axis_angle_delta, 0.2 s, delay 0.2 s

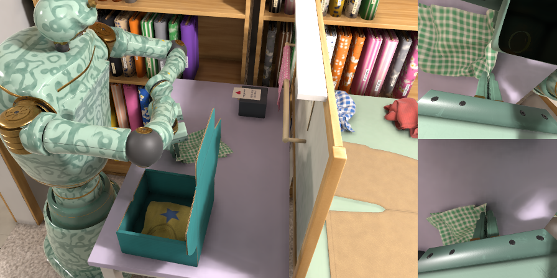R 396 40 44, 11 11 -99, -92 -37 -14, 4. L 359 134 43, 15 -2 -99, -92 -37 -13, 3. Base. Camera 663 -865 944, -12 74 -66, 99 16 0

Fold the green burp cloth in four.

right position: -2.5 -1.0 -1.4; rotation: -0.34 0.94 -0.02 2.6; gripper: 0.5
left position: -2.5 -1.0 -1.3; rotation: -0.35 0.94 0.01 2.7; gripper: 0.1
base: 0.0 0.0 0.0
